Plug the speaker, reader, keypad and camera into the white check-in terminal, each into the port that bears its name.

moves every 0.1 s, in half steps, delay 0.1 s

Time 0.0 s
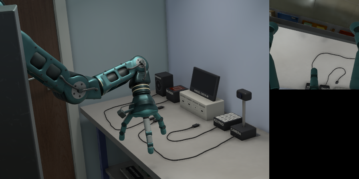C519 R499659597500600500482500598148t500416653i573542653m427542653e446601571

hold
B502500499
B509500496
B518500491
B527500486
B535499482
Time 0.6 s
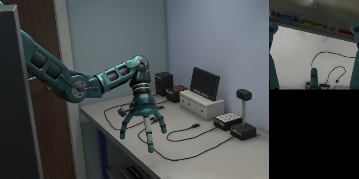C519 R500659601500600500484500599148t500416653i573542653m427542653e446601576

B543499478
B551499475
B557499473
B562498469
R501500502 B567498467
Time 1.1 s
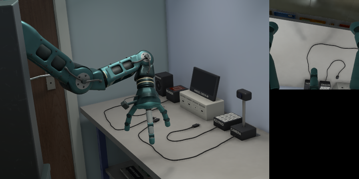C519 R504659618500600500493500600148t500416653i573542653m427542653e448601599

B571498466
B573498465
B574497463
B573497463
B573497465
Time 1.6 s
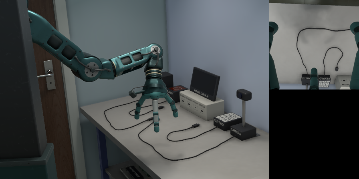C519 R512659642500600500506500600148t500416653i573542653m427542653e455601630

B570498467
B567498469
B563498470
B557498472
B550499476
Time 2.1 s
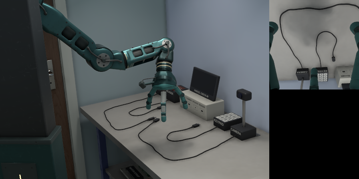C519 R522659663500600500517500598148t500416653i573542653m427542653e464600657

B543499480
B535499483
R498500497 B527499486
B518499492
B509500497
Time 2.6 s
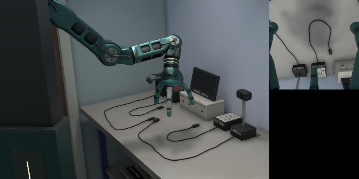C519 R528659673500600500523500597148t500416653i573542653m427542653e469601670

hold
hold
hold
hold
hold
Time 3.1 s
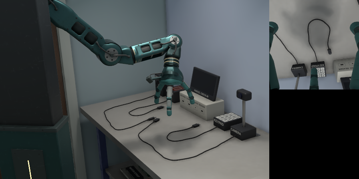C519 R528659673500600500523500597148t500416653i573542653m427542653e469601671

B500500500
R500506500
R499518498e500518500
R499536498e500536500
R500550500e500546500
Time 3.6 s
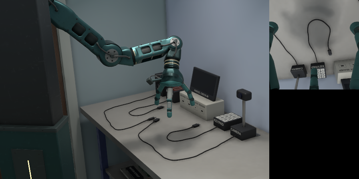C519 R528663673500600500523500597148t500416653i573542653m427542653e469604671

R501550502e500544500
R501546502e500542500
R500542500e500542500
R500542500e500542500
R500538500e500544500
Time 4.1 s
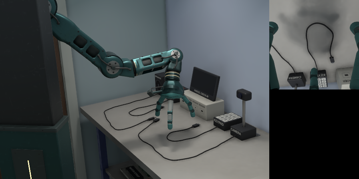C519 R528674674500600500523500597148t500416653i573542653m427542653e469613671

R500528500e500544500
hold
R500502500
hold
hold
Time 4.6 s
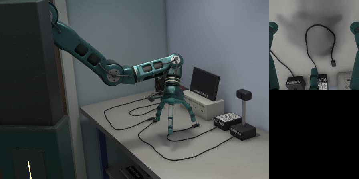C519 R528679674500600500523500597148t500416653i573542653m427542653e469621671

hold
R501502504504500495500t500503500i497498500m503498500
R501500509509500489500t500509500i493496500m507496500
R501498512516502480500t500512500i490494500m510494500
R501496516521502474500t500510500i491495500m509495500
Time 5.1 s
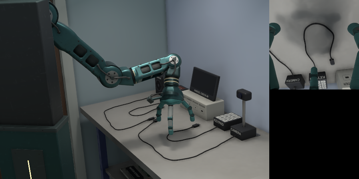C519 R529679675508600506523492597135t500425653i566538653m434538653e465624669

R502496521525504469500t500507500i491495500m509495500
R502494525528506467500t500505500i491495500m509495500
R499492527532510469500t500505500i491495500m509495500
R496490529532514472500t500506500i491495500m509495500
R491488530533520478500t500507500i491495500m510495500
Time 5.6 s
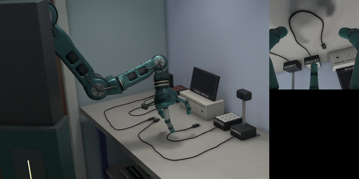C519 R529677682535589529524462589107t500435653i552530653m448530653e452634664

R486488533534524482500t500508500i490494500m510494500
R483488533536526488500t500508500i490494500m510494500
R479488533534526494500t500508500i490494500m510494500
R475490531535528498500t500508500i490494500m510494500
R472494533534528501500t500508500i489494500m511494500
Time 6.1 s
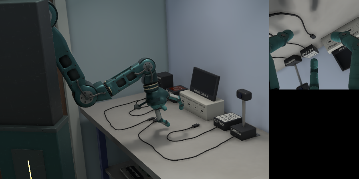C519 R525673691552574543538435566076t500448653i537522653m463521653e441638661

R471496532534528504500t500511500i489494500m511494500
R468496531533528507500t500512500i489494500m511493500
R465500531534530508500t500512500i493496500m506496500
R465502531534528508500t500513499i495497499m506497499
R465504531533528509500t500513499i496498499
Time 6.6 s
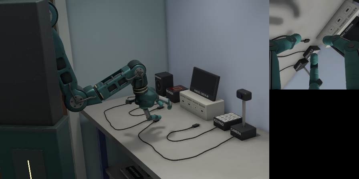C519 R517672700560563549555423532044t500465653i524514653m476514653e431641658

R462506530534528511500t500504499i494496498m506496498
R460508529534528511500t500511496i481489492m519489492
R460508529534528511500t500503500i500500501m500500501
R460508529532528512500t500507499i494497498m506497498
R460512529533528514500t500499503i509505504m491505504
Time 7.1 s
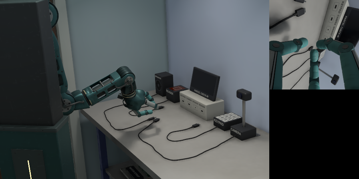C519 R507674707567555550566425494022t500477651i515509650m485509650e420643655

R458514528533528514500t500499501
R458514528532526515500t500498501
R458514528533526517500
R458514528533526517500
R461514524530524516500
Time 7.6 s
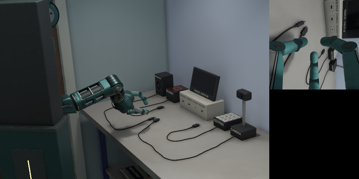C519 R497677715572551548569443457031t500476652i521512653m479512653e408643650

R464514522526520514500
R473510518519516511500
R482508512513512508500
R492504506
R497502502503500501500
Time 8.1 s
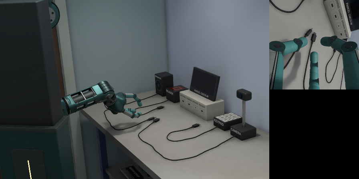C519 R490680718573550545567457440032t500476652i521512653m479512653e404642647

hold
hold
R510510508t500502500i498499500m502499500
R522518514t500503499i496497498m505497498
R533526521t500502500i498499500m501499500
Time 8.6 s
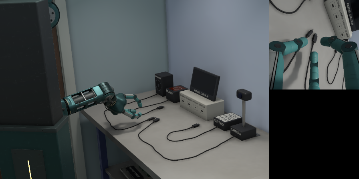C519 R492682720573550546567457440028t500477652i519511652m481511652e406642648

R538530525t500503499i496498498m504498498
R541532526t500500501i501501501m499501501
R534532523
R524528515m498501501
R513524508
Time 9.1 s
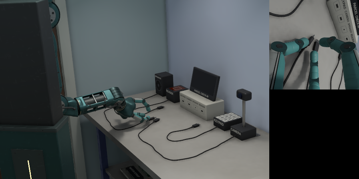C519 R501690726573550546567457440027t500478653i519511653m482511653e415643654

R507522503
R504518502t500503500i497498500m503498500
R503516501t500506500i495497500m505497500
R500518500t500505500
R500516500t500505500i495497500m504498500
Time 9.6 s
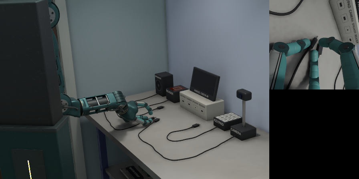C519 R503693726574549546567456440016t500485652i515509653m487508652e417643655

R498514501t500504501i495497500m503498501
Rt500504501i495497500m503499501
Rt500501499i497498498m501499499
Rt500503497i494497496m505497496
hold
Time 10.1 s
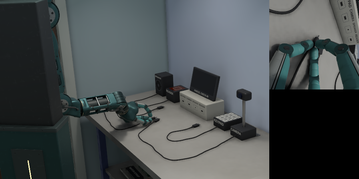C519 R503694726574549546567456440005t500489652i509505651m491505651e418643655

Rt500505498i495497498m505497498
Rt500506498i496498498m506497497
Rt500507498i495497498m507496497
Rt500507497i495497497m508495496
R498506501t500508496i494497497m509495495
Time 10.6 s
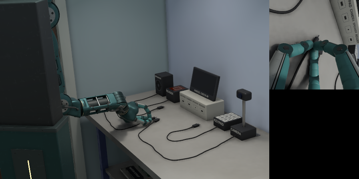C519 R503694726574549546567456440001t500490652i505503650m491505651e418643655

R504490502t500509496i493496496m510494494
R514470500501502502500t500509495i492496495m511493493
R533450499502504499500i493496496
R550444496502506499500t500505498i498499499m507496497
R572456493502506499500t500504498i499499499m505497497
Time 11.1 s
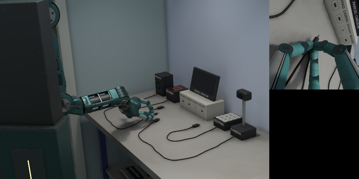C519 R509685726575550545566456438000t500490652i504503649m491505651e420643657

R591476492500508500500i499499499
R601492493500508500500
R602500494500508500500
R593504498500508500500t500506497i497498498m507496496
R579506503t500507496i495497497m509495495
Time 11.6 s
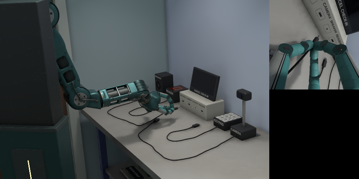C519 R533683724577549540561457434001t500490652i505503650m491505651e439639664

R560510508499504498500t500508496i494496496m510494494
R541512511t500509495i493496495m512493493
R521508510t500510495i491495495m513492492
Rt500509496i493496496m512493493
Rt500505498i498499499m507496496
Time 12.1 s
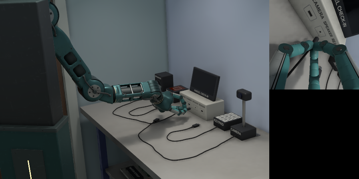C519 R543685726578549538560456433000t500490652i504502649m491505651e449634668

Rt500504498i499500499m506497497
R500500500i499500500
R508500504501500504500
R516500509499500506500
R518498509499500506500
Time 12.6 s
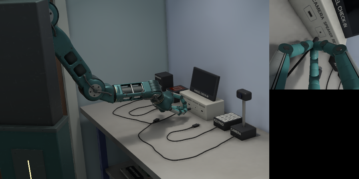C519 R545685727577550538561457433001t500489652i505503650m491505652e451633669

R513500508
R512500507
R508500504
R509498503
R508498504
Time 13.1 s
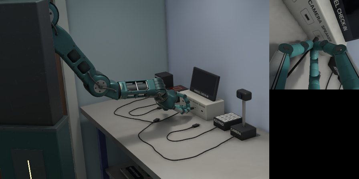C519 R547685729577552538562458433001t500489652i505503650m491505652e455631670

R509498503
R511498505i498499499
R513498506
R512498507m505497497
R514498507m506497497
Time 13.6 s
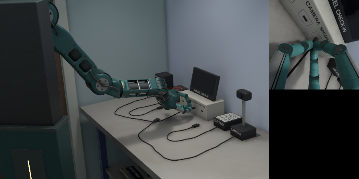C519 R549685729576552538562458433001t500490652i505503650m491505651e457629671

R518496509
R522496512
R524494511
R518494509
R517494508501500497500m507496497
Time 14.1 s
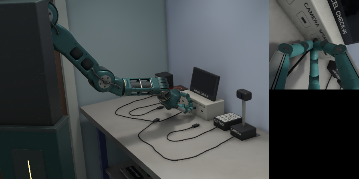C519 R551684730576552538562458433002t500490652i505503650m490506652e460627672

Rt500505498
Rt500505498i497498498m506496497
Ri496498498
Rt500500499i501500499m502499498
Rt500491500i509505501m493504500
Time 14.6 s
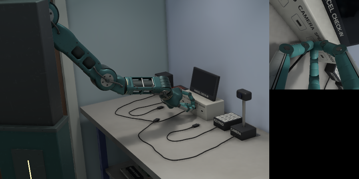C519 R553684731577552538561458433000t500491651i506503650m492505651e462626673

Rt500486501i515509502m487507501
Rt500486502m487508502
Rt500492501i509505502
Rm497502500
Ri505503502m499500500
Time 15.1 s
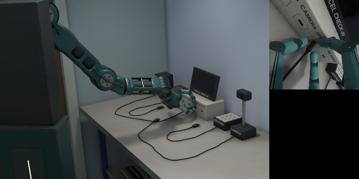C519 R552684731577552538562458434030t500475653i518510651m479512652e461626673

Ri506503502
hold
Ri506504502
R499494498i507504502
R492486496
R482474491i507504502
R466462484500498500500
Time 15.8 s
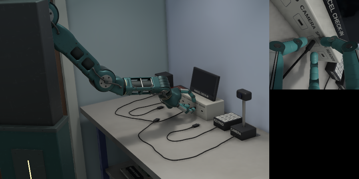C519 R551682730577552538562458434034t500475653i523513653m479512652e458629671

R445464474500492500500i498499500
R426472468500486500500i496498499
R409492464502478499500
R401510463502472499500
R398522462501468497500
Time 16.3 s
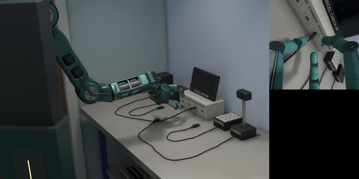C519 R534676723572552547569458441034t500475653i522513653m479512652e440638662

R398522462501466497500
R401522463502466499500
R407520466502470499500
R427516474502476499500
R447512482500484500500
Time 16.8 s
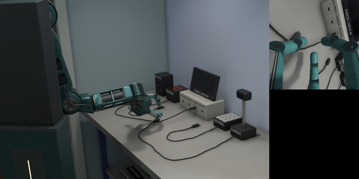C519 R508681714557550565582457462033t500475653i522513653m479512652e424642655

R474506491500492500500
hold
R500500500
hold
R501502502
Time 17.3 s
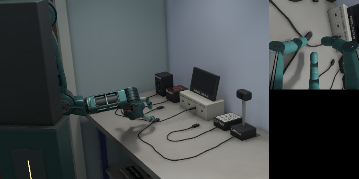C519 R503682712553550568584457466033t500475653i522513653m479512652e422643655

R511508512497498502500
R519516526493498504500
R529524536491500508500
R531528539489500509500
R528528534492500506500
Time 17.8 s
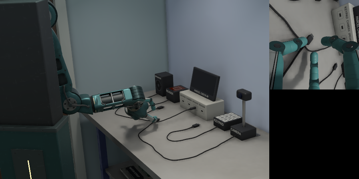C519 R508687719550556566586459469033t500475653i522513653m479512652e431641658

R522528526493500504500
R512524514
R504518507t500503500i497499500m502499500
R501518502t500509500i493496500m507496500
R501518502t500512500i490494500m510494500
